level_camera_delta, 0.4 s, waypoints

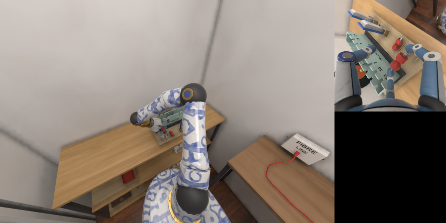R -11 615 491, 59 73 34, -64 68 -36, 75, tips 0 -44 146, 40 24 147, -40 24 147. Base. Camera 1534, 0 68 73, 100 0 0

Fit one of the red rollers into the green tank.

R505455576505500491484t500500500i492496499m508497499 B500500500
